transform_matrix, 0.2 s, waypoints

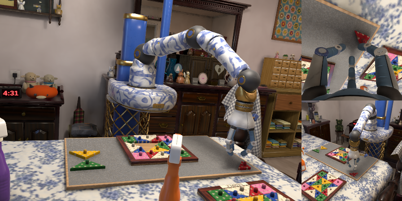R 651 168 66, 0 -1 -100, 98 -20 0, 36, tips 0 -26 147, 23 13 147, -22 13 146. Base. Camera 1337 -452 388, -91 37 -20, 35 93 10
matrix: 0.204 0.979 -0.001 0.651 0.979 -0.204 -0.012 0.168 -0.012 0.001 -1.000 0.066; gripper: 0.036; thumb: 0.000 -0.026 0.147; index: 0.023 0.013 0.147; middle: -0.022 0.013 0.146
base: 0.000 0.000 0.000

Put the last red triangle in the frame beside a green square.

matrix: 0.297 0.955 0.004 0.677 0.955 -0.297 -0.001 0.190 0.000 0.004 -1.000 0.063; thumb: 0.000 -0.026 0.146; index: 0.022 0.013 0.147; middle: -0.022 0.012 0.147
